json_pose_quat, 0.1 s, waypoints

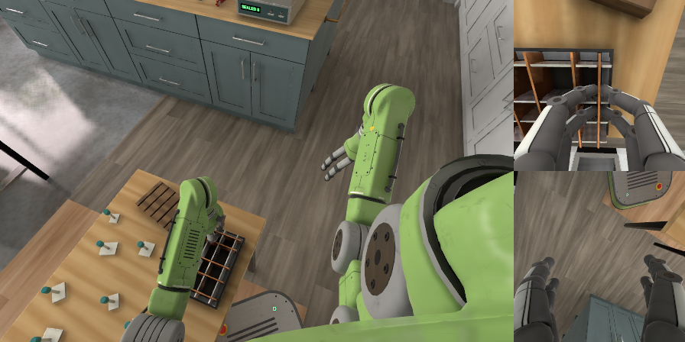R 384 -414 973, 0 0 -100, 19 98 0, 126, tips 18 -74 147, 18 74 147, -18 74 147, -18 -74 147. L 400 23 804, -1 1 -100, 76 -65 -1, 0, tips 19 7 146, 18 -9 147, -18 -9 146, -18 8 146. Base. Camera 97 -24 1591, 51 -17 -84, -32 -95 0
{"right": {"position": [0.384, -0.414, 0.973], "rotation": [0.000, -0.096, -0.995, -0.002], "gripper": 0.126, "thumb": [0.018, -0.074, 0.147], "index": [0.018, 0.074, 0.147], "middle": [-0.018, 0.074, 0.147], "ring": [-0.018, -0.074, 0.147]}, "left": {"position": [0.400, 0.023, 0.804], "rotation": [0.004, -0.908, -0.419, 0.001], "gripper": 0.000, "thumb": [0.019, 0.007, 0.146], "index": [0.018, -0.009, 0.147], "middle": [-0.018, -0.009, 0.146], "ring": [-0.018, 0.008, 0.146]}, "base": [0.000, 0.000, 0.000]}

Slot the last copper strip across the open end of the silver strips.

{"right": {"position": [0.384, -0.415, 0.973]}, "left": {"position": [0.399, 0.023, 0.803], "rotation": [0.003, -0.906, -0.422, 0.001], "gripper": 0.003, "thumb": [0.019, 0.009, 0.146], "index": [0.018, -0.011, 0.147], "middle": [-0.018, -0.011, 0.146], "ring": [-0.018, 0.010, 0.146]}, "base": [0.000, 0.000, -0.001]}
